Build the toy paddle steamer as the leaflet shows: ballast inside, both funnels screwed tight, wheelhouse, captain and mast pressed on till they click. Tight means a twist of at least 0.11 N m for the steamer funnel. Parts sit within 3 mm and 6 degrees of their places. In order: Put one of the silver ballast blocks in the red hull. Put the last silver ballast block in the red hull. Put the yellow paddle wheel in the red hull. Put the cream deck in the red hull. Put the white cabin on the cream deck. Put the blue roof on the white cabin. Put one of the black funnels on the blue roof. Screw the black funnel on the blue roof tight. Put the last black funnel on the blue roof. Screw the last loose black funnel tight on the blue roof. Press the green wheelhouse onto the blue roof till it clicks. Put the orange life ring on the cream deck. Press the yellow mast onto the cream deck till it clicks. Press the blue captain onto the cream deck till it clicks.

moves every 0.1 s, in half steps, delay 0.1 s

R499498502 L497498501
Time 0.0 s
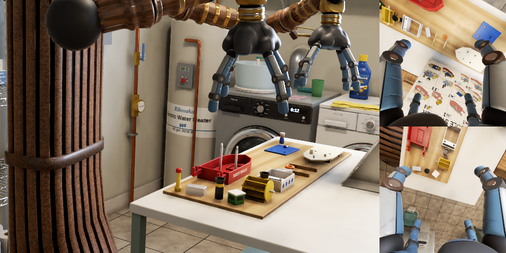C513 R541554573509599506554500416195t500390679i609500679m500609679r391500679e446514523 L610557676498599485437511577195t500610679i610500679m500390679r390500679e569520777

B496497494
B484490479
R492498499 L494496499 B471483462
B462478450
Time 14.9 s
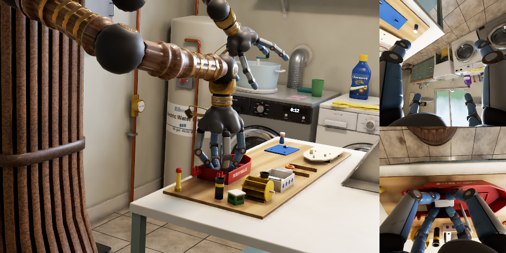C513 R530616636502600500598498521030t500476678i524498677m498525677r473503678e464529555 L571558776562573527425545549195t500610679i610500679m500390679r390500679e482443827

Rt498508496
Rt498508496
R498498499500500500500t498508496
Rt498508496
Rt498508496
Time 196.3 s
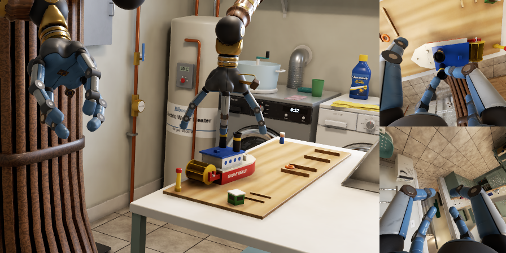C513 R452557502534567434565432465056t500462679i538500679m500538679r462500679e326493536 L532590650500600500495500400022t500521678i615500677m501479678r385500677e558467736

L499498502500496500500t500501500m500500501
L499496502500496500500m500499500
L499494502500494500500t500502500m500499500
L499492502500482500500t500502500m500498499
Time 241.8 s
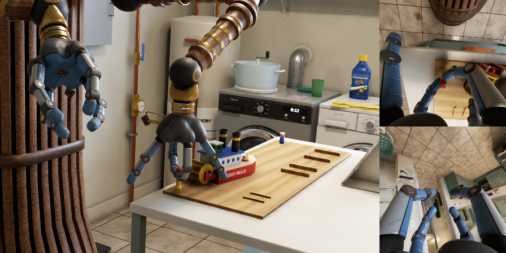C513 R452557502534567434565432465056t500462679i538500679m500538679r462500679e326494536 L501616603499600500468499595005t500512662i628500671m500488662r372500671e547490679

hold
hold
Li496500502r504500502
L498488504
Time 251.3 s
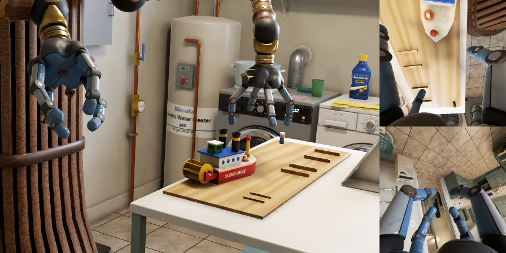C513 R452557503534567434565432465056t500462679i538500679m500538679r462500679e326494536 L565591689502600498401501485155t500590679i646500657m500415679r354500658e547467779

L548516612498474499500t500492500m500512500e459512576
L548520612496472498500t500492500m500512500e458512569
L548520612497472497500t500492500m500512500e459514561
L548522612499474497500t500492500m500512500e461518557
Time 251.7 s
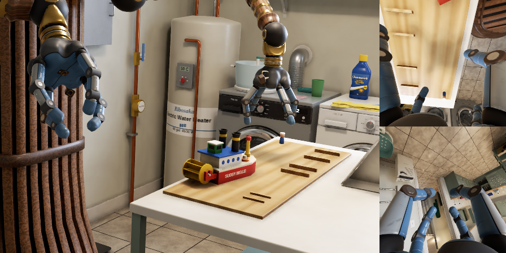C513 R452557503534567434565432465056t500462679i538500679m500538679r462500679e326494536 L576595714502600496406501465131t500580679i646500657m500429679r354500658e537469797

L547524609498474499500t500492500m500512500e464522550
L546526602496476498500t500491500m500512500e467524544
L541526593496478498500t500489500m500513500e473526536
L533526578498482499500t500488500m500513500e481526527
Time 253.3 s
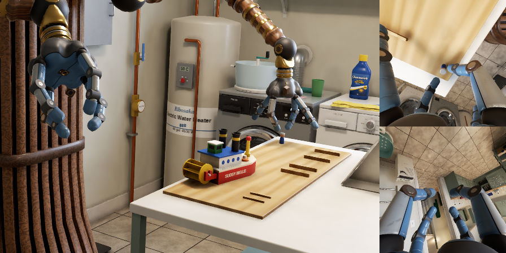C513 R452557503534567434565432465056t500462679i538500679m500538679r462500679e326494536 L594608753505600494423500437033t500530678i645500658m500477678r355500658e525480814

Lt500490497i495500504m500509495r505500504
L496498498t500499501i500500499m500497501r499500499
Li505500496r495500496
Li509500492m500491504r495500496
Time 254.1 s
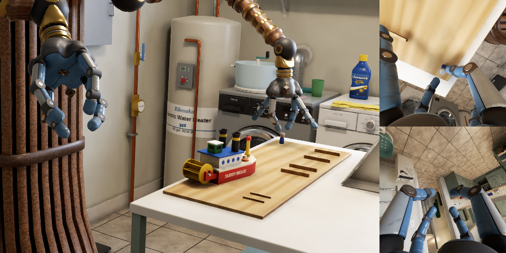C513 R452557503534567434565432465056t500462679i538500679m500538679r462500679e326494536 L594608753505600494423500437029t500525679i645500659m500475679r356500659e525480814

L497514501498498499500i504500496r498500498
L497522501
L497524501
L500522500
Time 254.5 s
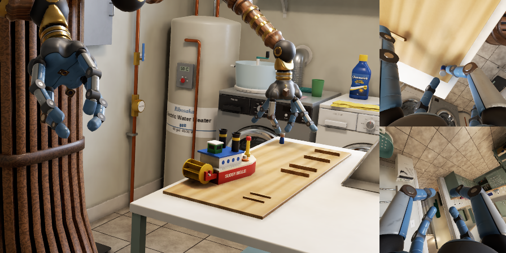C513 R452557503534567434565432465056t500462679i538500679m500538679r462500679e326494536 L594611753506600493423500436030t500525679i643500660m500475679r356500659e525482815

L500516500r497500497
L497508501
L496502500
hold
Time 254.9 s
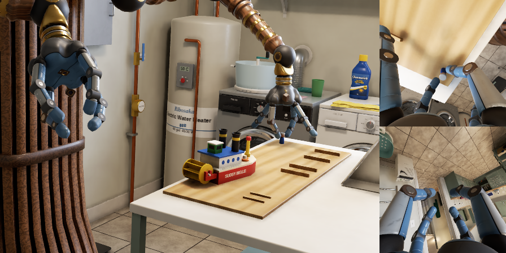C513 R452557503534567434565432465056t500462679i538500679m500538679r462500679e326494536 L594615753506600493423500436030t500525679i643500660m500475679r356500660e526485814

hold
hold
Lt500494500i503500497m500505500r498500498
hold
Lt500494500m500505500
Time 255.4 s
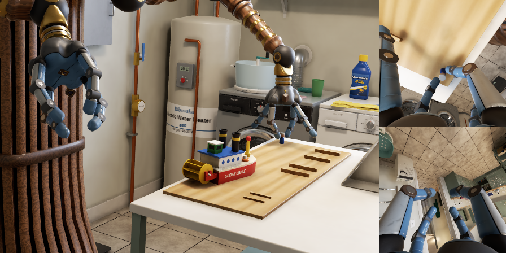C513 R452557503534567434565432465056t500462679i538500679m500538679r462500679e326494536 L594615753506600493423500436025t500522679i643500660m500477679r357500660e526485814

Lt500494500i503500497m500505500r497500497
Lt500494500m500505500
Lt500494500m500505500
Lt500498499m500502499
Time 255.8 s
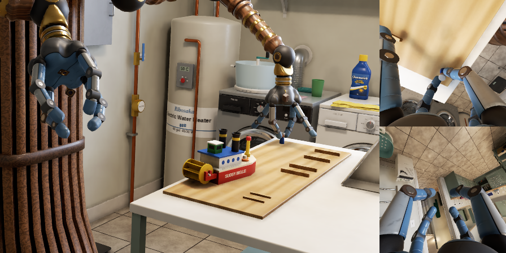C513 R452557503534567434565432465056t500462679i538500679m500538679r462500679e326494536 L594615753506600493423500436014t500516680i642500661m500482679r358500661e526485814

Lt500494496i503500498m500510494r498500498
Lt500489492i499500501m500517489r501500501
Lt500485491i494500505m500521487r505500504
L499498502500502500500t500486492i492500506r507500506
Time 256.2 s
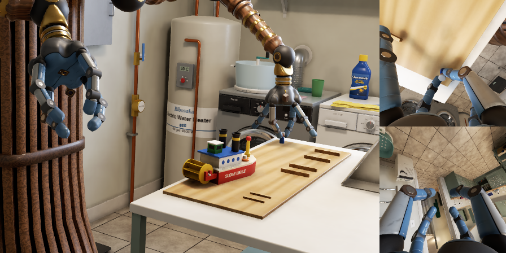C513 R452557503534567434565432465056t500462679i538500679m500538679r462500679e326494536 L594615753506600493423500436011t500514679i643500660m500483678r359500662e526485814

Li491500507r508500506
Li493500505r507500505
Li492500505r505500503
hold
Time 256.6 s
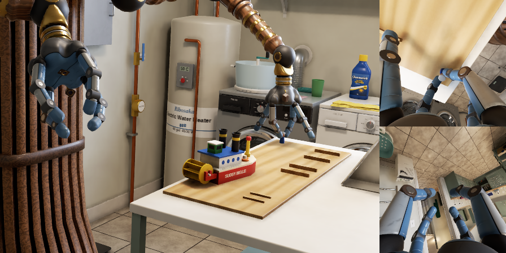C513 R452557503534567434565432465056t500462679i538500679m500538679r462500679e326494536 L594615753506600493423500437010t500513678i632500669m500484678r370500671e526485815

Li495500503r499500499
Li494500503
Li494500503
hold
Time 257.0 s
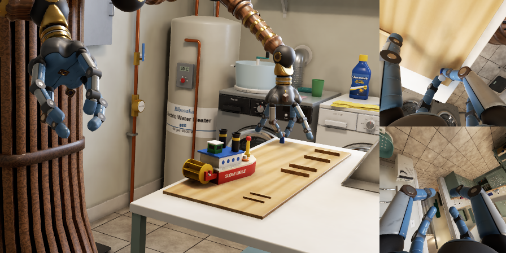C513 R452557503534567434565432465056t500462679i538500679m500538679r462500679e326494536 L594615753506600493423500437010t500513678i625500673m500484678r376500674e526485815

Li495500503
Li495500502
hold
L496490498
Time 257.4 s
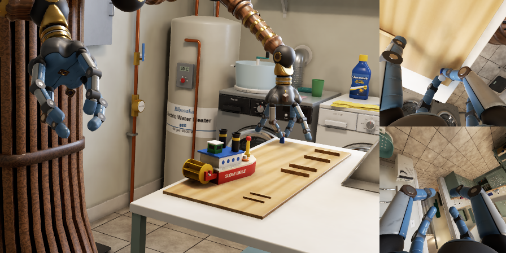C513 R452557503534567434565432465056t500462679i538500679m500538679r462500679e326494536 L594615753506600493423500437010t500513678i619500676m500484678r376500674e526485815

L494474493500502500500t500487492i498500501r495500497e502480495
L486460478500512500500e505466489
L474456455502524501500e509466484
L462456434502534501500e514470480
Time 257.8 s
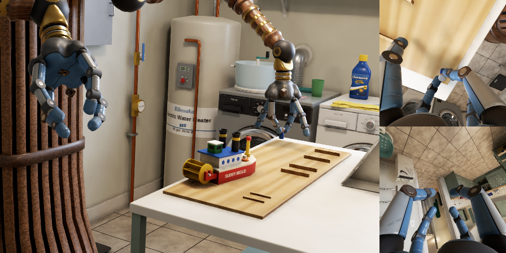C513 R452557503534567434565432465056t500462679i538500679m500538679r462500679e326494536 L592609750505600493419500442010t500513678i616500677m500484678r372500672e525481814

L454454418502544501500e519468473
L447454408502550501500e524470467
L444456405502550501500e528472462
L444460405502550501500e533480456
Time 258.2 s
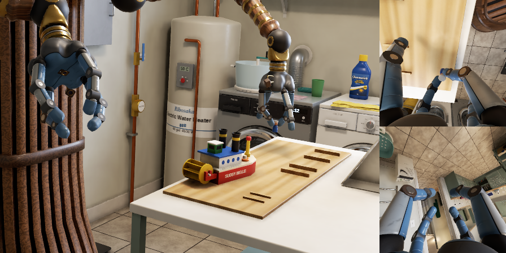C513 R452557503534567434565432465056t500462679i538500679m500538679r462500679e326494536 L583601734503600493405501468010t500513678i615500677m500484678r371500671e529473809

L446462405502552501500e535482452
L444464405501552503500e536486448
L442464404501552503500e537486442
L442464404501552503500e538490440
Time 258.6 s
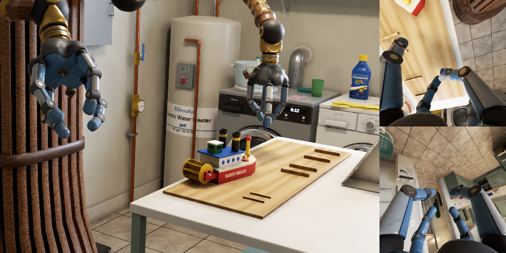C513 R452557503534567434565432465056t500462679i538500679m500538679r462500679e326494536 L571592712500600494400501507010t500513678i615500677m500484678r371500671e536468798

L443466402498552504500e539494438
L442468404498552504500e539498432
L444470405499554502500e539502428
L443472402497554501500e538504421
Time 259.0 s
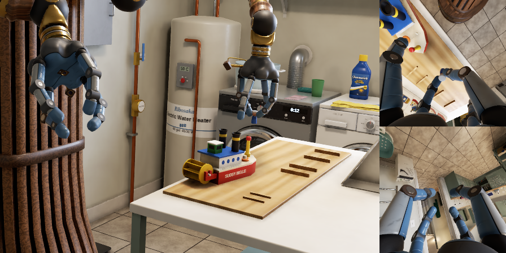C513 R452557503534567434565432465056t500462679i538500679m500538679r462500679e326494536 L557584688497600495414499551010t500513678i615500677m500484678r371500671e544465784

L443474402497552503500e537508418
L443482402497552503500e537516413
L442494404497552503500e536524406
L456522427497540503500e530534424
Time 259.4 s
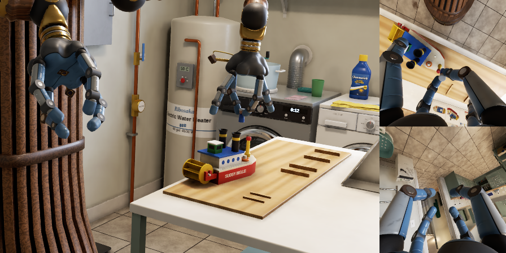C513 R452557503534567434565432465056t500462679i538500679m500538679r462500679e326494536 L544580665493600496442499581010t500513678i615500677m500484678r371500671e552466766

L480562467497518501500e523550453
L497582497e517556477
L500576509
L499558506498500499500
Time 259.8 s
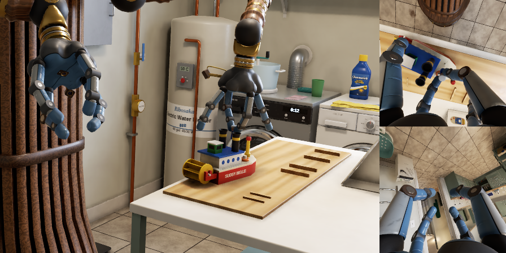C513 R452557502534567434565432465056t500462679i538500679m500538679r462500679e326494536 L540593658492600497453499588010t500513678i615500677m500484678r371500671e557475754

L498542504
L499526502
hold
hold
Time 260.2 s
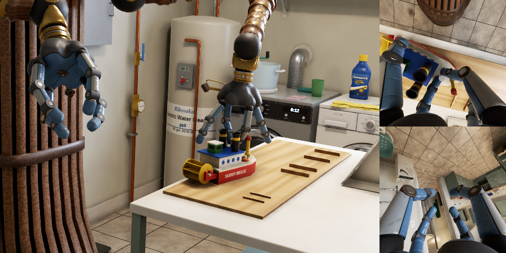C513 R452557502534567434565432465056t500462679i538500679m500538679r462500679e326494536 L540601658492600496453500589010t500513678i615500677m500484678r371500671e559483753

hold
hold
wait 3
L500500504
hold
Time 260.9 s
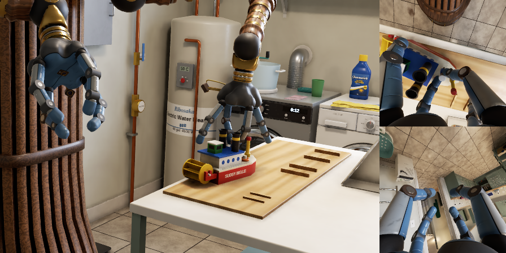C513 R452557502534567434565432465056t500462679i538500679m500538679r462500679e326494536 L540601658492600496453500588010t500513678i615500677m500484678r371500671e559483753

L500500504
hold
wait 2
L498500504
L498502505
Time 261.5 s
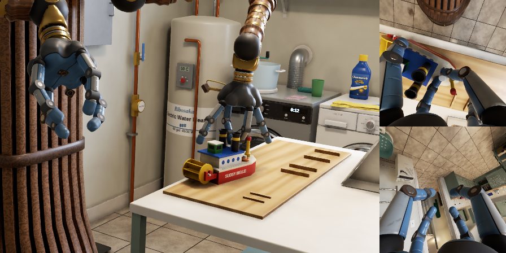C513 R452557502534567434565432465056t500462679i538500679m500538679r462500679e326494536 L541601659492600496453500588010t500513678i615500677m500484678r371500671e559483753

L498504505
L498508504
L499510502
L501510503
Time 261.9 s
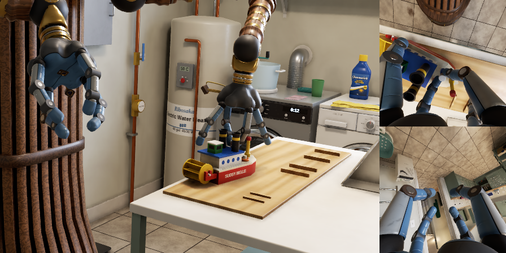C513 R452557502534567434565432465056t500462679i538500679m500538679r462500679e326494536 L540603659492600496453500588010t500513678i615500677m500484678r371500671e559484754

L501508503e501502492
L499508502
L498508504
L500508504
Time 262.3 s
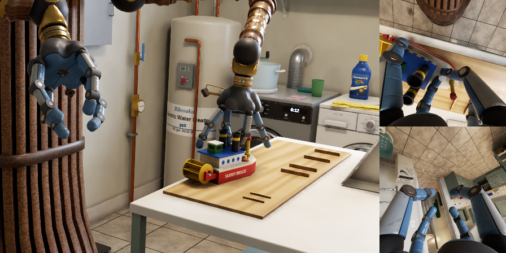C513 R452557502534567434565432465056t500462679i538500679m500538679r462500679e326494536 L540605659492600496453500588010t500513678i615500677m500484678r371500671e559485753

L501506503
L499500502
L501498503
L501500503
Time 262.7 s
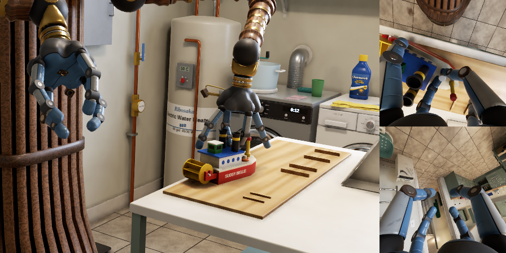C513 R452557502534567434565432465056t500462679i538500679m500538679r462500679e326494536 L540605659492600496453500588009t500513678i615500677m500484678r371500671e559485753

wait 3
Lt500489494m500517490
Lt500496497m500507496
Lt500501500m500499500
Lt500501500m500499500
Lt500501500m500498500
Lt500502500m500498500
Lt500504500m500496500
hold
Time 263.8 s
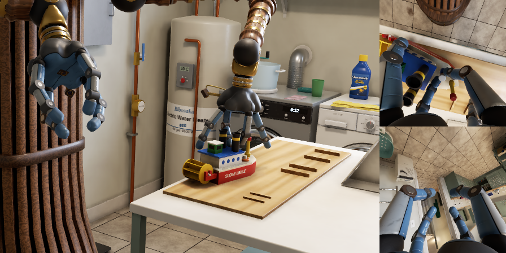C513 R452557502534567434565432465056t500462679i538500679m500538679r462500679e326494536 L540605659492600496453500588015t500516679i615500677m500481678r371500671e559485753

Lt500504500i510500495m500498500r494500496
Lt500503500i517500491r493500495
Li517500490
L498498504i516500489r489500491
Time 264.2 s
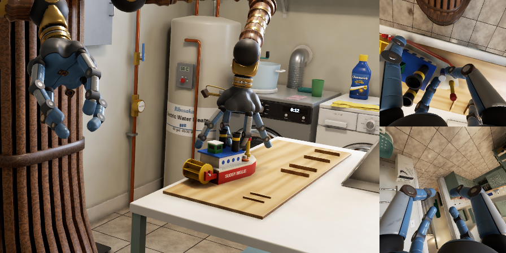C513 R452557502534567434565432465056t500462679i538500679m500538679r462500679e326494536 L540605659492600496453500588022t500520679i623500673m500478678r368500669e559485753

Li515500489
L501496503i512500491r491500492
Li507500494r491500492
L499486502
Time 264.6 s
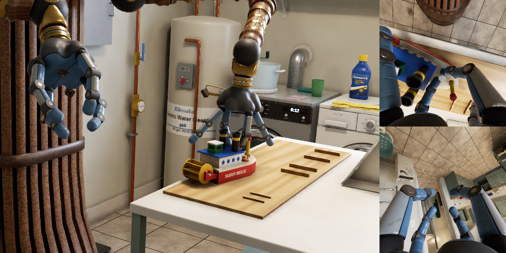C513 R452557502534567434565432465056t500462679i538500679m500538679r462500679e326494536 L540605659492600496453500588023t500521679i643500660m500478678r361500664e559485753

L498472504i502500498r497500497
L498458504i505500496r496500496
L497450503i505500496r496500496e494466504
L499444502r495500496
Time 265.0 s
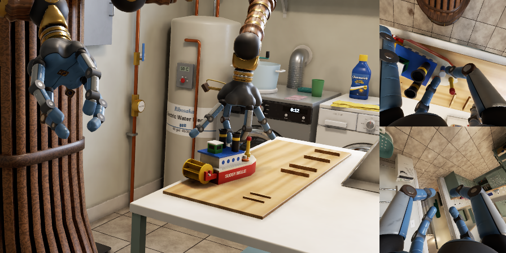C513 R452557502534567434565432465056t500462679i538500679m500538679r462500679e326494536 L541601659492600496453500588023t500521679i642500661m500478678r358500661e558482754

L499442502r495500496
L499448502
L499460502r499500499
L501476503r499500499
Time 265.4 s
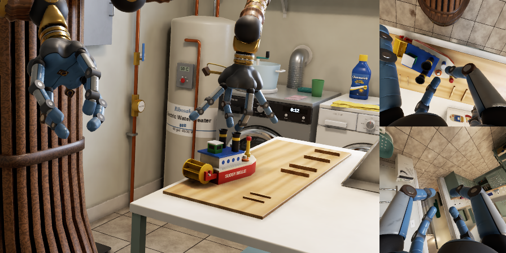C513 R452557502534567434565432465056t500462679i538500679m500538679r462500679e326494536 L540587659492600496453500588023t500521679i645500659m500478678r355500658e556474756

hold
hold
L500482504t500503500m500498500e496484498
L503464512501500498500t500508500m500492500
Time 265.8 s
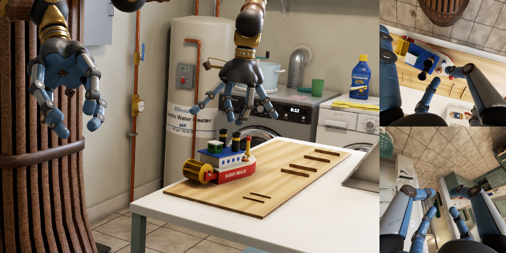C513 R452557502534567434565432465056t500462679i538500679m500538679r462500679e326494536 L541585659492600496453500588023t500521679i645500659m500478678r356500659e556472757

L516458532500500489500t500513500m500487500
L530462555501500483500t500516501m500483501
L542464576502500477500t500518500m500481501e473482569
L553468587502500470500t500518500m500481501e472510591
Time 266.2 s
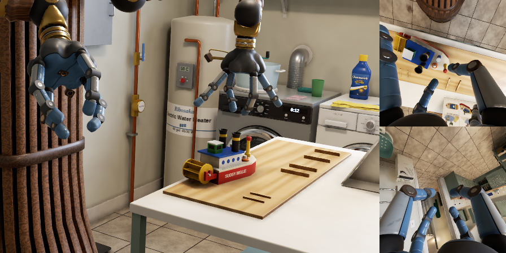C513 R452557502534567434565432465056t500462679i538500679m500538679r462500679e326494536 L544578663498600496453502588042t500531679i645500659m500470678r356500659e552464763

L558472594501500468500t500515500m500484500e465512598
L559476597501500468500e457500586
L558478596502500466500e454514591
L558478594502500466500e451514585
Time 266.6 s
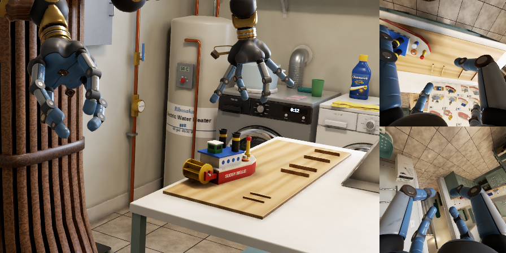C513 R452557503534567434565432465056t500462679i538500679m500538679r462500679e326494536 L558570685522597497456513589086t500553679i645500659m500448679r356500659e543464784

L558478594502498466500m500499500e444494576
L558478596504498467500e441486568
L558480596504498467500e439492567
L557480594502500466500e436500568
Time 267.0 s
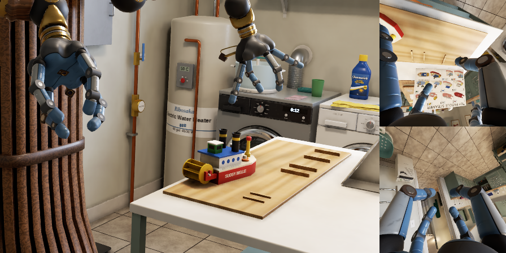C513 R452557503534567434565432465056t500462679i538500679m500538679r462500679e326494536 L572565706546589499460522589089t500555679i645500659m500446679r356500659e530464803

L555482588501500468500e438504560
L547482580502498472500
L539484568502498477500
L534486555503500479500
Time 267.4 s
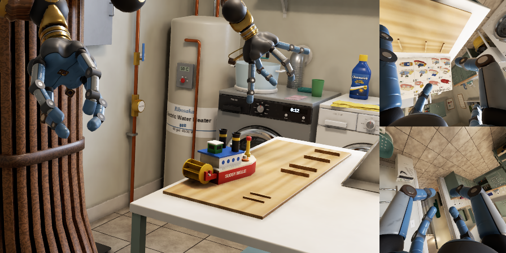C513 R452557503534567434565432465056t500462679i538500679m500538679r462500679e326494536 L585560725565576500465529589089t500555679i645500659m500446679r356500659e516464817

L525490542501500483500
L517492530501500487500e481510518
L508494517e492502507
Le499502502
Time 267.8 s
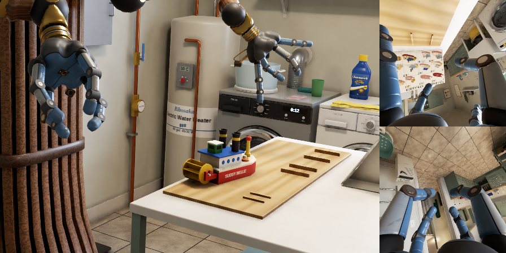C513 R452557503534567434565432465056t500462679i538500679m500538679r462500679e326494536 L591558735573568501469532590089t500555679i645500659m500446679r356500659e508467824

L499500502
hold
hold
hold
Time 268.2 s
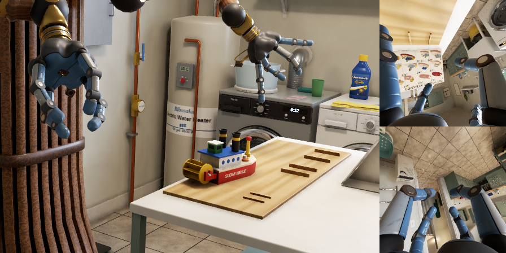C513 R452557503534567434565432465056t500462679i538500679m500538679r462500679e326494536 L592558735574567501469532590089t500555679i645500659m500446679r356500659e508467824

hold
hold
L497498501
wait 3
L497498501498500499500
hold
hold
L499500502
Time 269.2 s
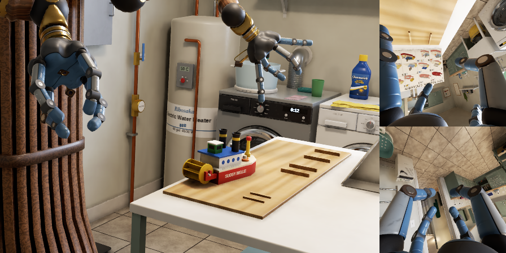C513 R452557503534567434565432465056t500462679i538500679m500538679r462500679e326494536 L592557735574567501469533589089t500555679i645500659m500446679r356500659e508468824

hold
hold
hold
hold
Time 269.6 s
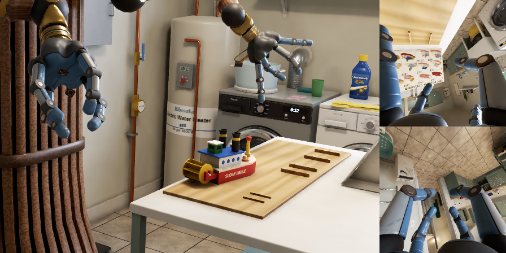C513 R452557503534567434565432465056t500462679i538500679m500538679r462500679e326494536 L592557735574567501469533589089t500555679i645500659m500446679r356500659e508468824

done
